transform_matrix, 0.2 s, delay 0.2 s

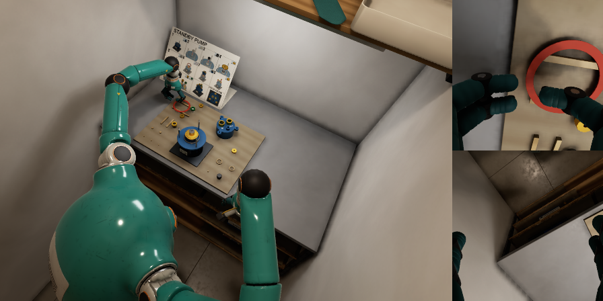R 325 -180 358, 0 0 -100, 0 100 0, 126, tips 0 -75 146, 12 74 147, -12 74 147. L 462 642 43, 1 -1 -100, 59 -81 1, 19, tips 0 19 129, 12 -17 130, -12 -17 130. Base. Camera 72 -377 1145, 36 45 -82, 87 -49 11
right matrix: -1.000 0.000 0.000 0.325 0.000 1.000 0.000 -0.180 0.000 0.000 -1.000 0.358; gripper: 0.126; thumb: 0.000 -0.075 0.146; index: 0.012 0.074 0.147; middle: -0.012 0.074 0.147
left matrix: 0.807 0.591 0.005 0.462 0.591 -0.806 -0.008 0.642 0.000 0.009 -1.000 0.043; gripper: 0.019; thumb: 0.000 0.019 0.129; index: 0.012 -0.017 0.130; middle: -0.012 -0.017 0.130
base: 0.000 0.000 0.000

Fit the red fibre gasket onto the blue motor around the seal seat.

left matrix: 0.806 0.592 0.006 0.463 0.592 -0.806 -0.008 0.642 0.000 0.010 -1.000 0.017; gripper: 0.020; thumb: 0.000 0.019 0.130; index: 0.012 -0.019 0.130; middle: -0.012 -0.018 0.131
